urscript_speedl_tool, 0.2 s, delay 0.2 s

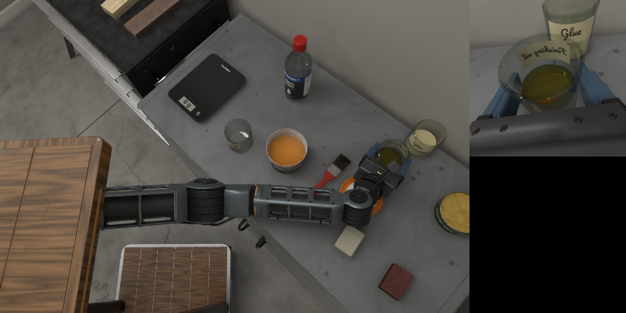R 301 898 329, 57 42 71, 78 -1 -62, 79. Camera 932, -13 92 36, 99 14 0

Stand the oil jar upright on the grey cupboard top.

speedl(in_tool([0.000, -0.001, 0.000, 0.00, 0.00, 0.00]), a=5)
rq_move(1)
